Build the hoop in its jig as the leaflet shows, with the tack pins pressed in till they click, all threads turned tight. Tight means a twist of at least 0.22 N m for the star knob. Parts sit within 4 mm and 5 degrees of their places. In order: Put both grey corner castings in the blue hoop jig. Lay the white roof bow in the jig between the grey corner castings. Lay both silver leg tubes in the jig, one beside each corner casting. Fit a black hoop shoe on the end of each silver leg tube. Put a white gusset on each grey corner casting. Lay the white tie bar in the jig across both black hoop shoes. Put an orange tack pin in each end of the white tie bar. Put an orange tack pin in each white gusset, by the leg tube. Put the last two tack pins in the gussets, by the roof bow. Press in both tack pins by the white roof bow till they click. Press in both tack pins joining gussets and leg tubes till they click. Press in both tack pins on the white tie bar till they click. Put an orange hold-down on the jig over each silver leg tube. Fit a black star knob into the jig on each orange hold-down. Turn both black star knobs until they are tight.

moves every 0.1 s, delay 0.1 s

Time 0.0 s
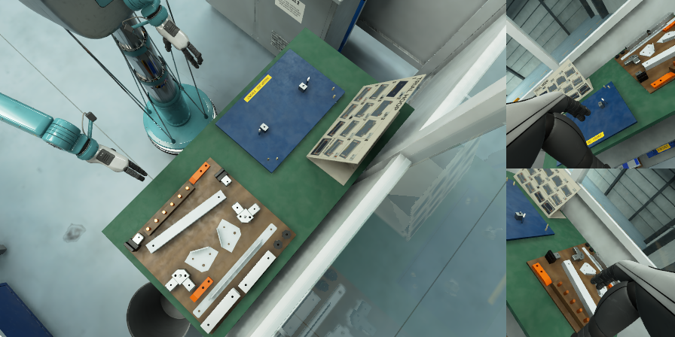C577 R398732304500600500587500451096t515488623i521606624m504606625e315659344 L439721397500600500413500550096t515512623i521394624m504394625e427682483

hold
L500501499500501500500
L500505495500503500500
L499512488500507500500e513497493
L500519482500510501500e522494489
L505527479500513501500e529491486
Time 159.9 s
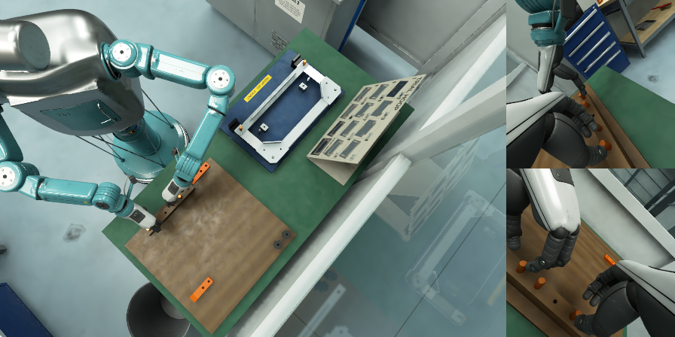C577 R407777265500600500574500433025t515527624i521567625m504567625e317722294 L427777288500600500567500574025t515473624i521433626m504433625e473714368

R500519500 L499519500499500500500
R500517500 L500517500
R500511500 L500511500
R500505500 L500505500
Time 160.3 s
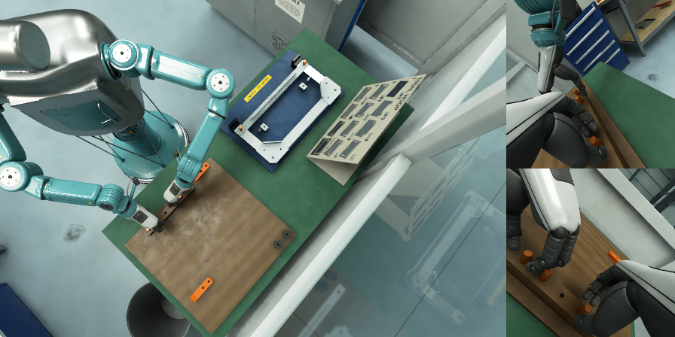C577 R407784265500600500574500433025t515527624i521567625m504567625e317726295 L427784288500600500567500574025t515473624i521433626m504433625e473716368

hold
hold
Rt501503500i500497500m500497500 L500500500t500498500i500503500m500502500
Rt501505500i500495500m500495500 Lt500496500i500506500m500504500
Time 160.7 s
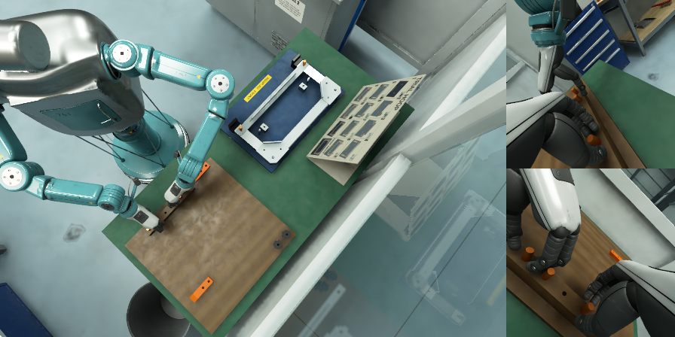C577 R407785265500600500574500433025t515527624i521567625m504567625e317727295 L427785288500600499567500574025t515473624i521433626m504433625e473717367

Rt500505500i500495500m500495500 Lt500496500
Rt500505500i500494500m500495500 Lt500496500i500506499m500504500
Rt500504500i500494500m500495500 Lt500497500i500506499m500504500
Rt500504500i500494500m500495500 Lt500497500i500505500m500504500
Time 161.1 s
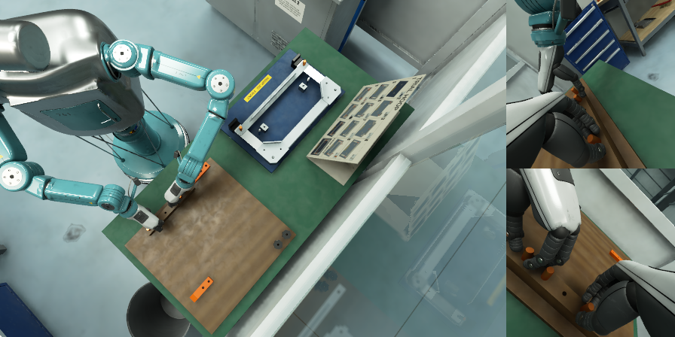C577 R407785265500600500574500433014t515532624i521561626m504561625e317727295 L427785288500600499567500574015t515469624i521439625m504437625e473717367

Rt500504500i500494500m500495500 Lt500496500i500504500m500504500
Rt500505500i500494500m500494500 Lt500496500i500504500m500504500
Rt500502499i500498499m500499499 Lt500496500i500505500m500504500
Rt500506498i499496498m500498498 Lt499500500i500502500m499500500
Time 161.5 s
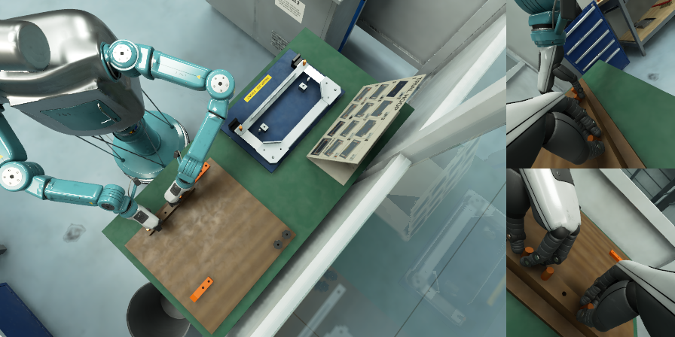C577 R407785265500600500574500433006t515535625i521555626m504556626e317727295 L427785288500600499567500574007t515465624i521445625m504442625e473717367

Lt500496499i499501499m500501499
Rt500508498i500495499m500496499 Lt500493498i499502498
R500499500t500506498m500497499 L500499500t501494498
R500493500t500505499i500496499 L500493500i500503499m500503499
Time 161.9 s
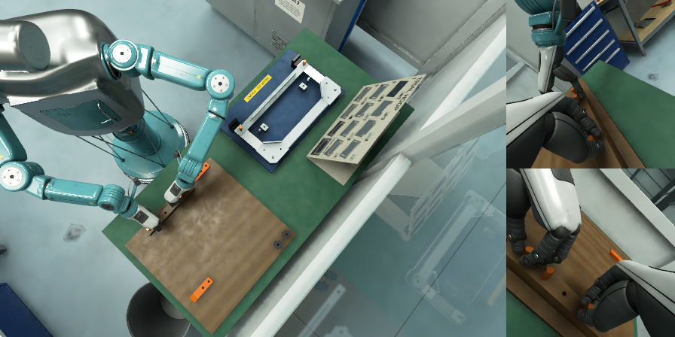C577 R407785265500600500574500433005t515536624i521555626m504557625e317727295 L427785288500600500567500574005t515464624i521446625m504442625e473717367

R499485499 L501485500t500496499
R495471500e493481491 L505471500500499500500
R489460500500501500500i499498499e486476488 L511460499500497500500
R475459500500502500500 L524459499500494500500
